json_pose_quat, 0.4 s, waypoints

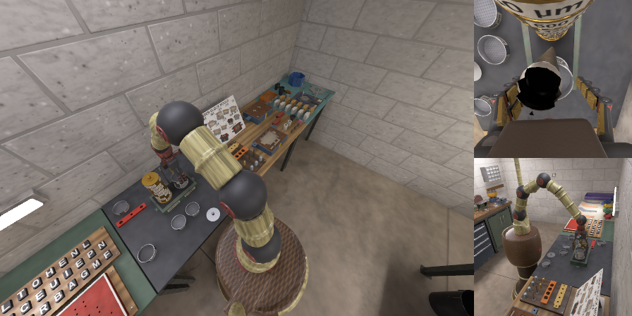R 625 -25 141, 0 1 -100, 100 0 0, 96. Base. Camera 28 133 961, 40 -47 -79, -77 -64 0
{"arm": {"position": [0.625, -0.025, 0.141], "rotation": [0.004, -0.707, -0.707, -0.001], "gripper": 0.096}, "base": [0.000, 0.000, 0.000]}

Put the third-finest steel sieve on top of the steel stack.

{"arm": {"position": [0.607, -0.027, 0.184]}}
